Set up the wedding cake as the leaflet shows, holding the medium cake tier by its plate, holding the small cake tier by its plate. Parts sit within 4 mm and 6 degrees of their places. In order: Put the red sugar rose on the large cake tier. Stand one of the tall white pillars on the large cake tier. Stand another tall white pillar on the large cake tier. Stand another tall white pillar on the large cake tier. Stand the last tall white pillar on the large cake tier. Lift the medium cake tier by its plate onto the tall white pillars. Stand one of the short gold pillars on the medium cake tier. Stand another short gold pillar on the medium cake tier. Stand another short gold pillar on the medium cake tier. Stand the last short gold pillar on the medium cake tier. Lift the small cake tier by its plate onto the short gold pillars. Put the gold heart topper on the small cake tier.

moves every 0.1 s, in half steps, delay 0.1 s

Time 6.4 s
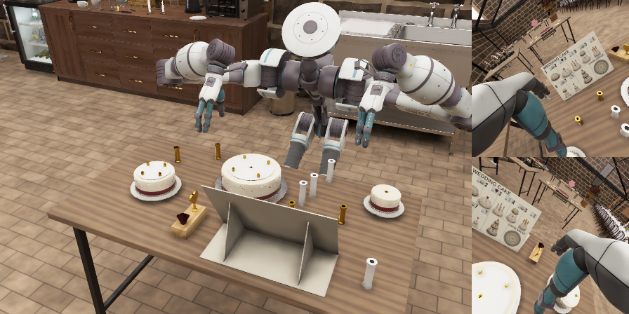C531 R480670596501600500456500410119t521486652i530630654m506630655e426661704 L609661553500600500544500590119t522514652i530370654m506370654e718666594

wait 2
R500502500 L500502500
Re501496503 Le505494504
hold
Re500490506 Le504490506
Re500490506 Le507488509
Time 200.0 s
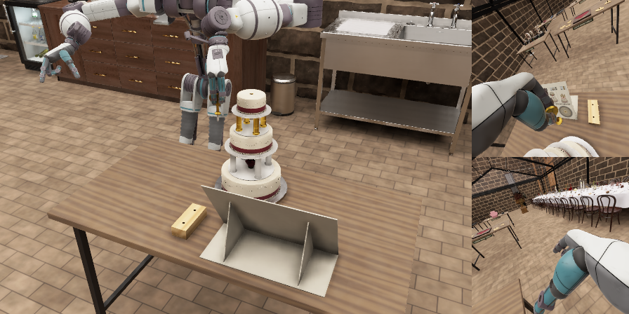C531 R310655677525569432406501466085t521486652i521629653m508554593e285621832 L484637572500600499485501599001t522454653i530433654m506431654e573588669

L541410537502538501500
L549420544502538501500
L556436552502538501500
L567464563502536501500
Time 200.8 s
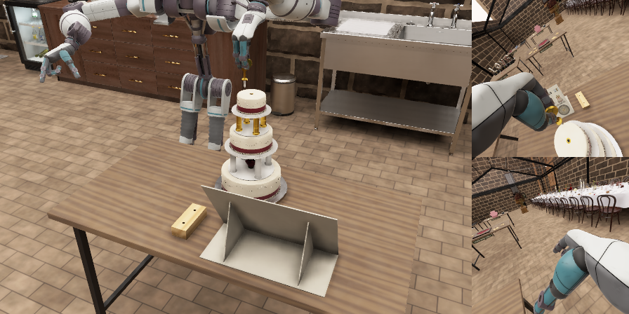C531 R310655677525569432406501466085t521486652i521629653m508554593e285621832 L510614595500600498537502593001t522454653i530433654m506431654e596594695

L524532521
L506524507
hold
hold
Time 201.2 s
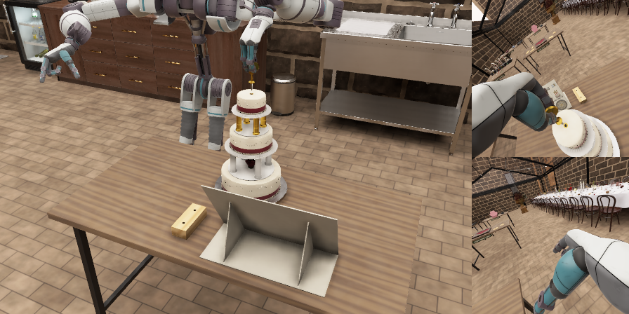C531 R310655677525569432406501466085t521486652i521629653m508554593e285621832 L514619599500600500539500592001t522454653i530433654m506431654e601597703

L502500501
hold
hold
Lt502489497
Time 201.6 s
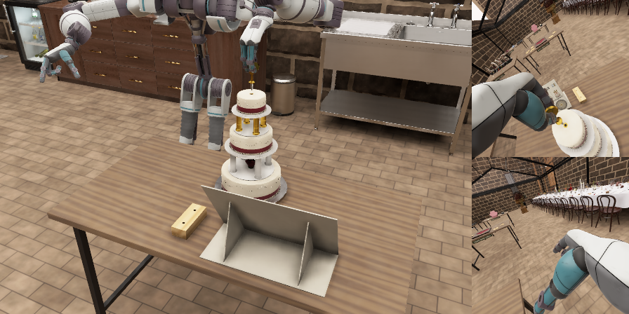C531 R310655677525569432406501466085t521486652i521629653m508554593e285621832 L515619599500600500538500592001t522454653i530433654m506431654e601597703

hold
hold
L500500500
L500504500
L499508502500502500500
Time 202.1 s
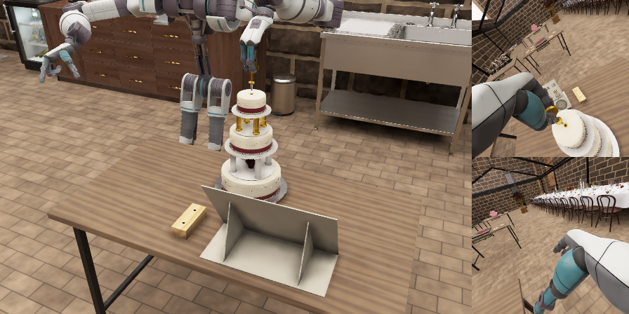C531 R310655677525569432406501466085t521486652i521629653m508554593e285621832 L514619599500600500538500592001t522454653i530432654m506431654e601597703

L498512504500504500500
L498512504
L499512502499502502500
L500510500
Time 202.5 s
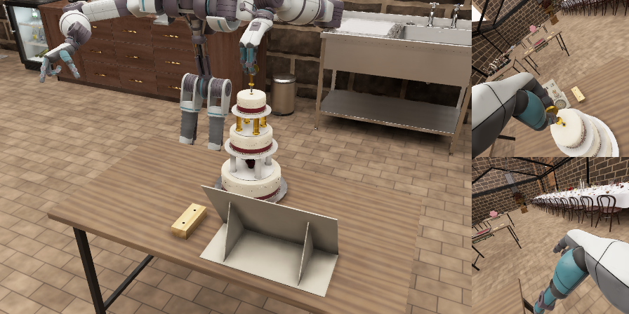C531 R310655677525569432406501466085t521486652i521629653m508554593e285621832 L514621600500600500540500592001t522454653i530432654m506431654e601597703

L500512500500502500500
L500512500
L498512499
L498510499
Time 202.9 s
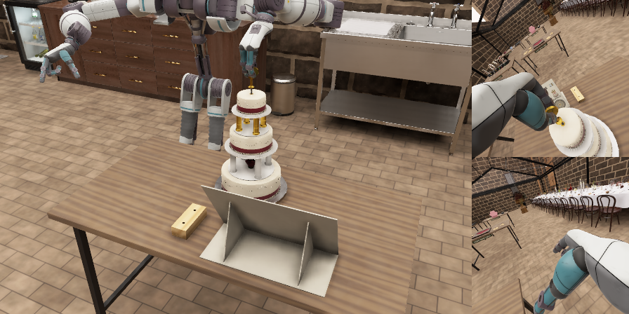C531 R310655677525569432406501466085t521486652i521629653m508554593e285621832 L514624600500600500541500591001t522454653i530432654m506431654e601598704

L499510502
L499510502
L500512500
L500512500
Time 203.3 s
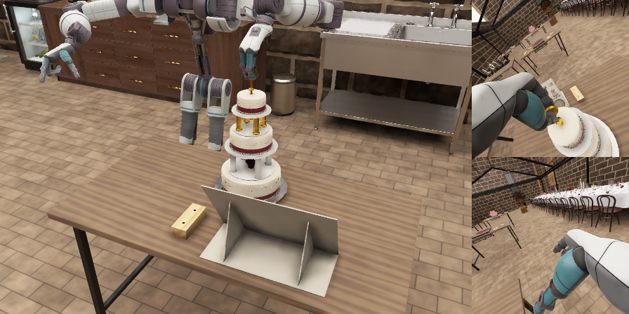C531 R310655677525569432406501466085t521486652i521629653m508554593e285621832 L514626600500600500541500591001t522454653i530432654m506431654e602598705

L500512500
L500510500
L500510500
L500510500
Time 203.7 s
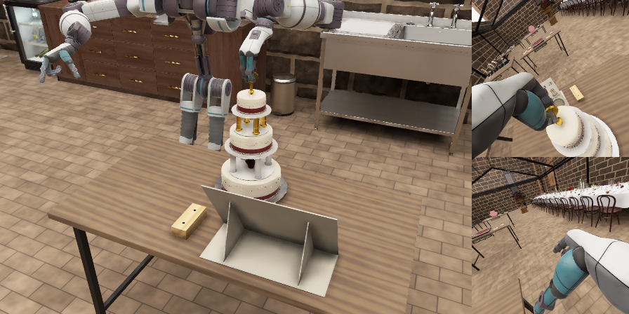C531 R310655677525569432406501466085t521486652i521629653m508554593e285621832 L514628600500600500541500591001t522454653i530432654m506431654e602598705

L500512500
L500512500
L500512500
L500500500
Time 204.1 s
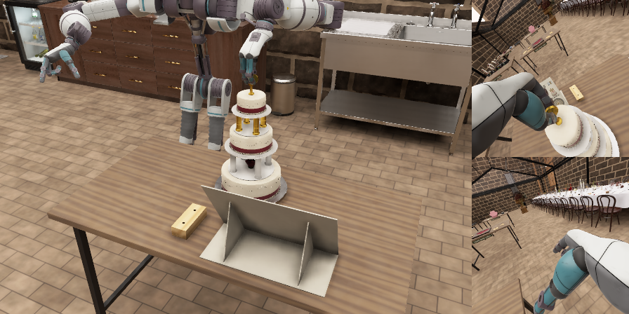C531 R310655677525569432406501466085t521486652i521629653m508554593e285621832 L514630600500600500541500591001t522454653i530432654m506432654e602598705

hold
hold
hold
hold
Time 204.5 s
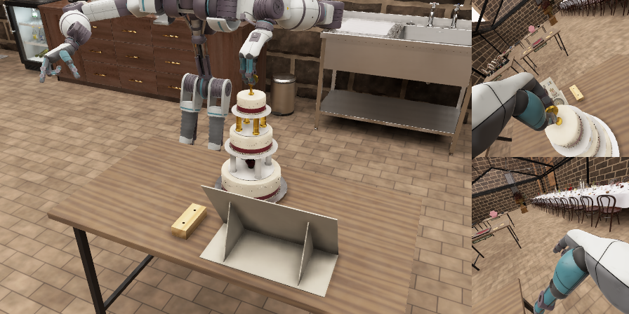C531 R310655677525569432406501466085t521486652i521629653m508554593e285621832 L514630600500600500541500591001t522454653i530432654m506432654e602598705

hold
Lt502492497i499506498m500503499
L501500498t501497499i500502499m500501499
Lt500501500i500499500m500499500
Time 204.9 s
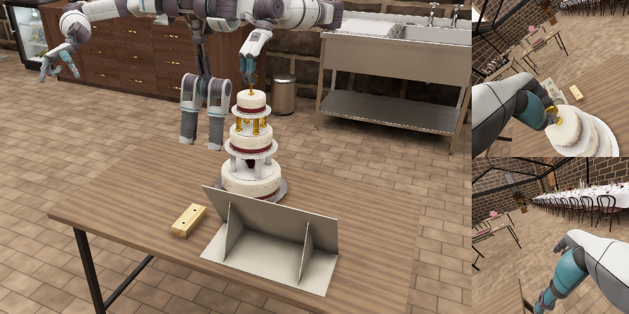C531 R310655677525569432406501466085t521486652i521629653m508554593e285621832 L514630600500600500541500591002t522454653i530432654m506432654e602598705

hold
Lt500501500i500499500m500499500
Lt500501500i500499500m500499500
Lt500503500i500497500m500497500
Lt500507500i500492500m500493500
Lt500510500i500489500m500490500
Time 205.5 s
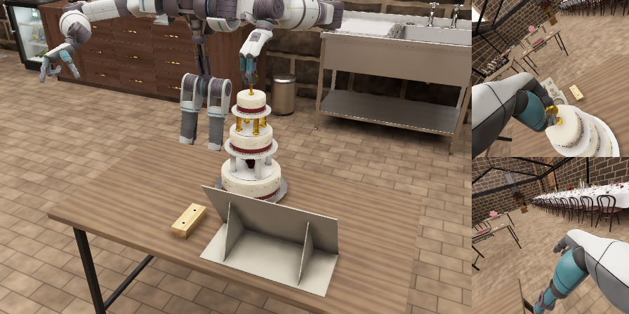C531 R310655677525569432406501466085t521486652i521629653m508554593e285621832 L514630600500600500541500591006t522457653i530430655m506429654e602598705

Lt500511500i500488500m500488500
Lt500511500i500488500m500488500
Lt500511500i500488500m500488500
Lt500512500i500488500m500488500
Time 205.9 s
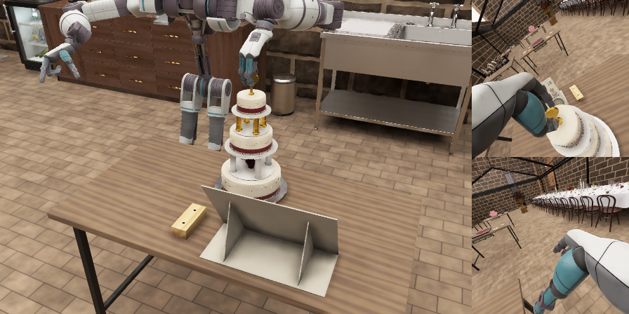C531 R310655677525569432406501466085t521486652i521629653m508554593e285621832 L514630600500600500541500591031t522468653i530417654m506416654e602598705

Lt500512500i500489500m500488500
Lt500512500i500489500m500489500
Lt500512500i500489500m500489500
Lt500512500i500488500m500489500
